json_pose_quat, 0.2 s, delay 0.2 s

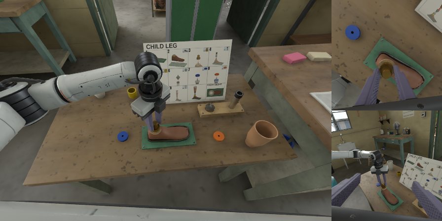R 333 -328 431, 38 88 -29, 83 -46 -30, 128. L 431 58 112, 0 0 -100, 79 -61 0, 34. Base. Head 2 53. Camera 144 3 577, 61 2 -79, 4 -100 0
{"right": {"position": [0.333, -0.328, 0.431], "rotation": [0.403, -0.733, -0.326, -0.441], "gripper": 0.128}, "left": {"position": [0.431, 0.058, 0.112], "rotation": [0.001, -0.898, -0.441, 0.001], "gripper": 0.034}, "base": [0.000, 0.000, 0.000], "head": [0.040, 0.918]}

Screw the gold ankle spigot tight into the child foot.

{"right": {"rotation": [0.402, -0.733, -0.325, -0.442]}, "left": {"rotation": [0.000, -0.805, -0.594, 0.001], "gripper": 0.015}, "head": [0.040, 0.917]}
